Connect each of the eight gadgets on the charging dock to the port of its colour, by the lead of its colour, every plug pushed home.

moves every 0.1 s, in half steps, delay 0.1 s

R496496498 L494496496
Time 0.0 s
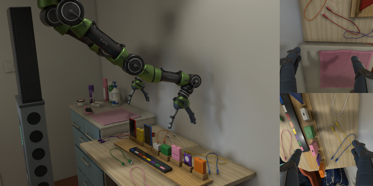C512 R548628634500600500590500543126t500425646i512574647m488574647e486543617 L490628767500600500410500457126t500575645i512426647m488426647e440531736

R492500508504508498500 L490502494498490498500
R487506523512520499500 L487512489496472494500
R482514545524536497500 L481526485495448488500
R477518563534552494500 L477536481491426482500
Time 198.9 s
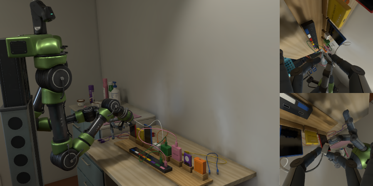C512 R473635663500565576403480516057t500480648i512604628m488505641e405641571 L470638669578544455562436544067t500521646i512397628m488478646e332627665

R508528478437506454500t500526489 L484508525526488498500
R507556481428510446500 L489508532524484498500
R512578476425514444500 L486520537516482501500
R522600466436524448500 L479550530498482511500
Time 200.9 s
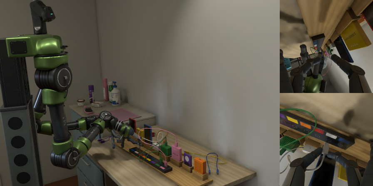C512 R487662650553582523425533557055t500483646i512604628m488507642e405641573 L471656672576543451565453559067t500521646i512397628m488478646e336629664

hold
hold
hold
hold
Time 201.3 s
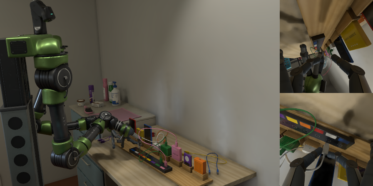C512 R487662650553582523425533557055t500483646i512604628m488507642e405641573 L471656672576543451565453559067t500521646i512397628m488478646e336629664

hold
hold
hold
R505504503503504504500
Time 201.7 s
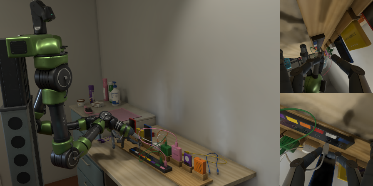C512 R487662650553582523425533557055t500483646i512604628m488507642e405641573 L471656672576543451565453559067t500521646i512397628m488478646e336629664

R507512507505508507500
R507516507
R503518504
R500514500
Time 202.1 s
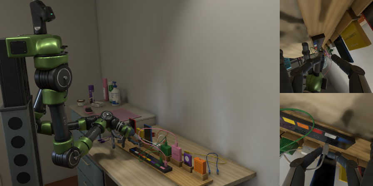C512 R488664651552583523426529561055t500483646i512604628m488507642e406640575 L471656672576543451565453559067t500521646i512397628m488478646e336629664

R498510498
R500508498500492502500
R500508500500488502500
R500508500500502500500
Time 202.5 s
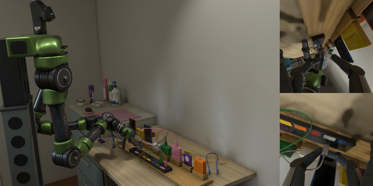C512 R488666651551583523425529560055t500483646i512604628m488507642e406640574 L471656672576543451565453559067t500521646i512397628m488478646e336629664

R498510500500518498500
R498512500500516500500
R498514500500502500500
R500512498500492502500
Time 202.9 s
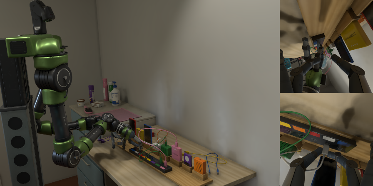C512 R488667651552582521428529563055t500483646i512604628m488507642e406640575 L471656672576543451565453559067t500521646i512397628m488478646e336629664

hold
hold
R500508498498500500500
hold
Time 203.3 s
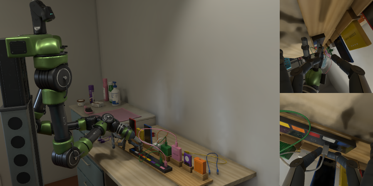C512 R488667651551583524426529561055t500483646i512604628m488507641e406640574 L471656672576543451565453559067t500521646i512397628m488478646e336629664

hold
hold
hold
R500512498500496502500
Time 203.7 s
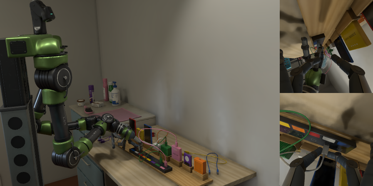C512 R488667651552582523426530561055t500483646i512604628m488507641e406640574 L471656672576543451565453559067t500521646i512397628m488478646e336629664

R502516498
R500518498498500502500
R496518501498508500500
R498516500498504500500
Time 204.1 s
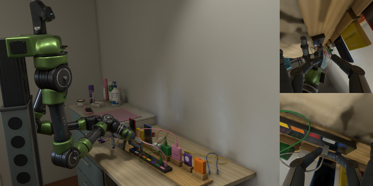C512 R488668651551583524426529560056t500482646i512604628m488507641e406640574 L471656672576543451565453559067t500521646i512397628m488478646e336629664

R500518500500498502500
hold
R500516498498498502500
R500510498
